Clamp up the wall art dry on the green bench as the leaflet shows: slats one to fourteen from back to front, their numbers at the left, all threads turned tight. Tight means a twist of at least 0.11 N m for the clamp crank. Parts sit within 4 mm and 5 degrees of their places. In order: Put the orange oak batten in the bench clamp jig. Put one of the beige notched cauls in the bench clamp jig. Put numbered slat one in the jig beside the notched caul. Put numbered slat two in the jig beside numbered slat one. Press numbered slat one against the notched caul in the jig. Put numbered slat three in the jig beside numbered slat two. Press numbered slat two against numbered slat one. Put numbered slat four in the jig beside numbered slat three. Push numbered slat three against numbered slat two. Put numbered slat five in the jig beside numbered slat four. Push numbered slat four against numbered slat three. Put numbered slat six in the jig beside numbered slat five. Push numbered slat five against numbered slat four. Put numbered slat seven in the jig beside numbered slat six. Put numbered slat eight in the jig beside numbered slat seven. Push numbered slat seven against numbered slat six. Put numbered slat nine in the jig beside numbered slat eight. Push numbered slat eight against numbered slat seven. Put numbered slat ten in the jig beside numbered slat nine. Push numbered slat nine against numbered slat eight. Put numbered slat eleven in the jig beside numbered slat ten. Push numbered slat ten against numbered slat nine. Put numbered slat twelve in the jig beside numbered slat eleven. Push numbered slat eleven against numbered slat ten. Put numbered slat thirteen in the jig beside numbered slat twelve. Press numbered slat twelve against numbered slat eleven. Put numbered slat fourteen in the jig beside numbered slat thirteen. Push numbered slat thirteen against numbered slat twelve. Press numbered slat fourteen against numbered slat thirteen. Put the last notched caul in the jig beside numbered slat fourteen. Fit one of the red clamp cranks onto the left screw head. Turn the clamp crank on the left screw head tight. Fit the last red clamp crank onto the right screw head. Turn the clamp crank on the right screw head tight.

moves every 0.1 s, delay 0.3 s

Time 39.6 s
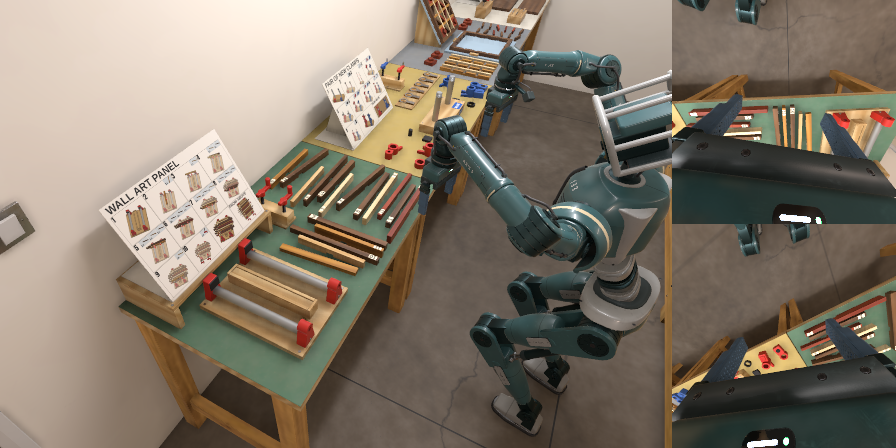C542 R626682560500600500431500428110e698640573 L567691480500600500431500428110e602655416

hold
R500497500 L500497500
R500491500e500491500 L500491500e500491500
R500482499e500482500 L500482500e500482500
R500476500e500477499 L500476500e500476500
R500475500e499478499 L500475500e501477501
R500476500e500479499 L500476500e501478501
R500479500e500480500 L500479500e500480500
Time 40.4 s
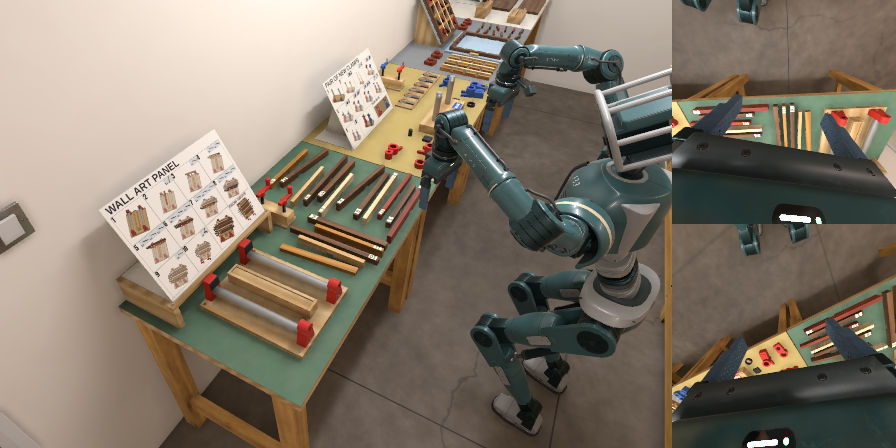C542 R626675560500600500431500428110e698634573 L567684480500600500431500428110e603649417

R500482500e500480501 L500482500e500481499
R500487500e501480502 L500487500e499483498
hold
hold
hold
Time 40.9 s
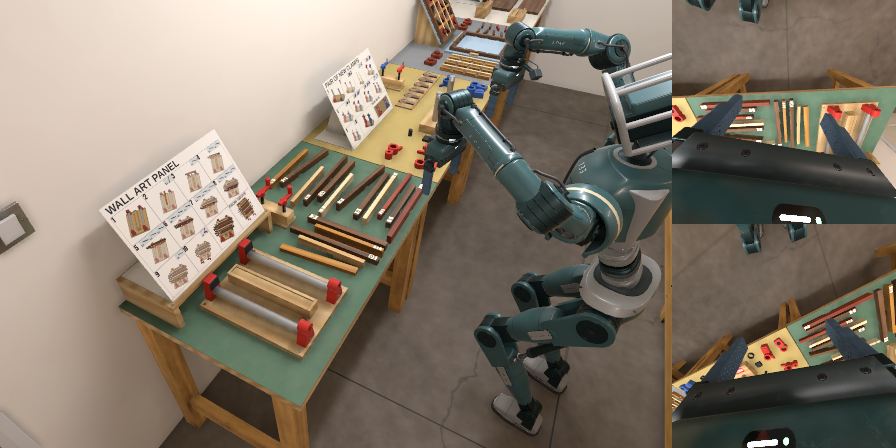C542 R626664560500600500431500428110e698623573 L567673480500600500431500428110e603638417

hold
hold
R501501501500502500460 L499505499500497500500
R502504502500506500460 L497513498500492500500
R506511505500515500460 L493531496500483500500
R509517507500524500460 L490547494500473500500
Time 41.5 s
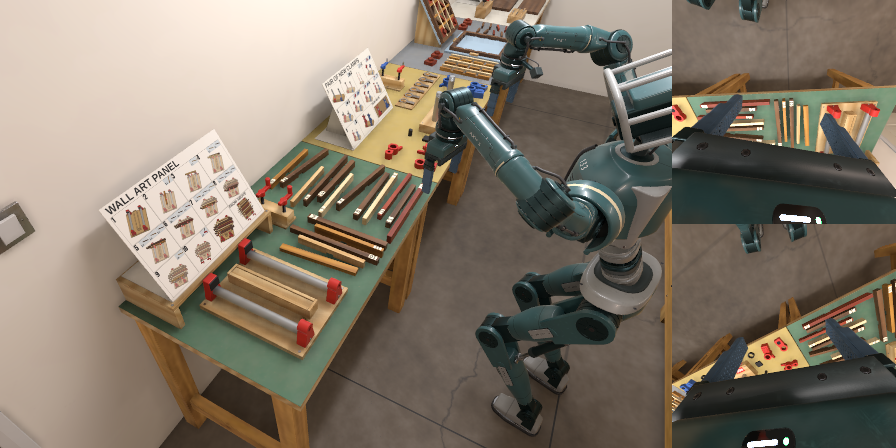C542 R626664560500600500431500428110e698623573 L567673480500600500431500427110e602638416

R511522510500530500460 L487555493501467500500
R512524510500533500467e516494502 L487554492501464500500
R513524511500535500500 L487543492500463500500
R513524511500535500500e514499508 L487531491500463500500
R513525511500534501500e512506516 L487521492500465500500
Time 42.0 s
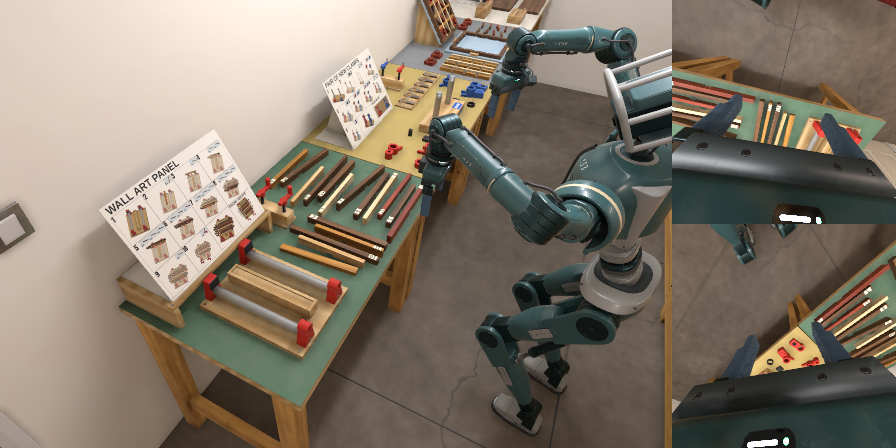C542 R630672564501600500409500459065e704621576 L562694477500600500468500405110e600647411

R513525511500534501500e512506515 L488515493500469500500
R513525510500534500500e511506513 L492509495500479500500
R513524510499534500500e509506513 L496504497500489500500
R513525511499535500500e509509515 L498501499500495500500
R513525511500535500500e509510516
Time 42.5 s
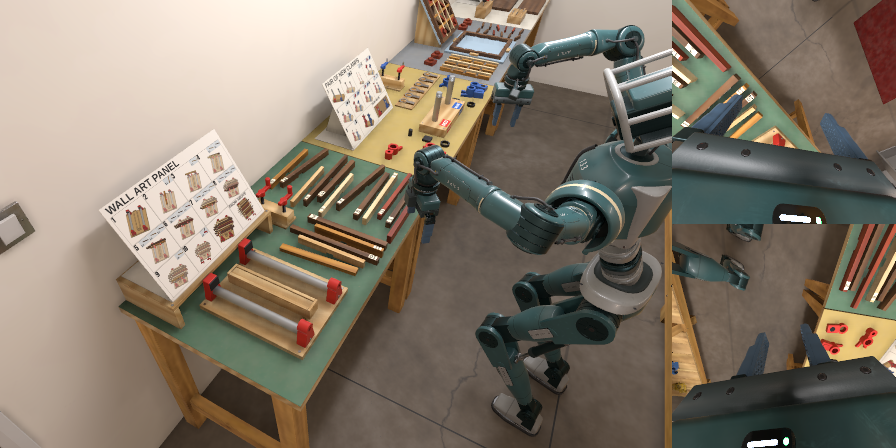C542 R637685570500600500402500522046e711623582 L556708472500600500529500404110e599648411

R513525510500534500500e508510515
R513525510500535500500e508511516
R513525511500535500500e508509512
R513525511500534500500e508512513
R513524510500534500500e509516517
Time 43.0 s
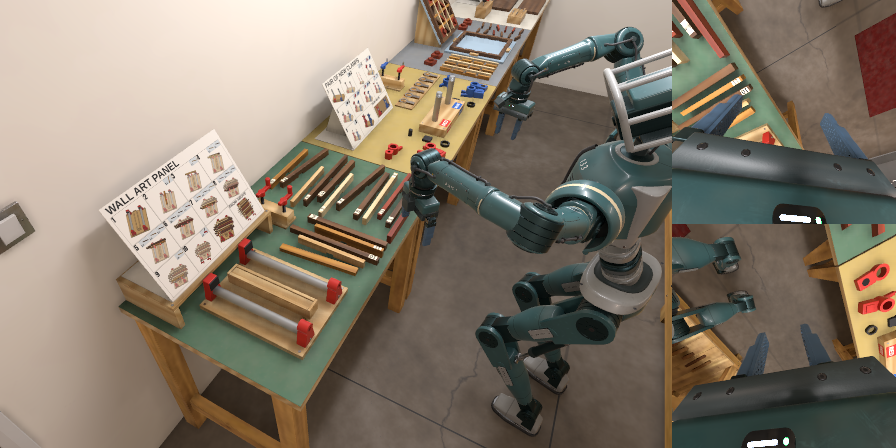C542 R643699575500600500435500576046e716628590 L555709472500600500536500407110e599648411

R513525510500535500500e509518518
R513525511500535500500e509520518
R513525511500534500500e509520517
R513524510500534500500e510522517
R513525510500535500500e510524517
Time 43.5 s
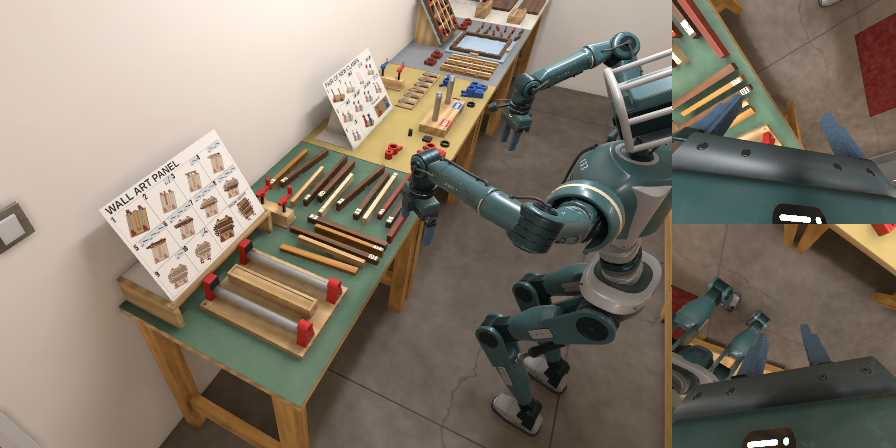C542 R650712581500600500493500600046e721636599 L555709472500600500536500407110e599648411

R513525511500535500500e511525516
R513525511500534500500e510521512
R512523509500532499500e509517509
R510520508500528500500e509518509
R507514506500519500500
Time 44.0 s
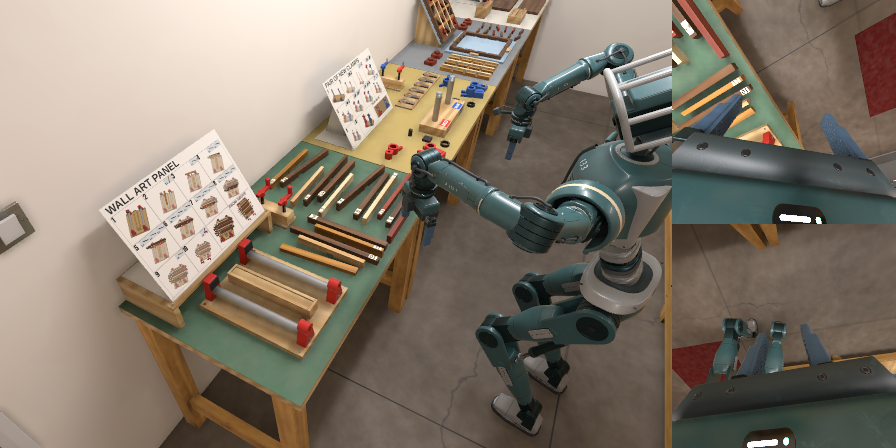C542 R657726587499600500554500584046e727648607 L555709472500600500536500407110e599648411

R504507503500510500500
R502502501500504500500 L500501500
hold
R500500500
hold
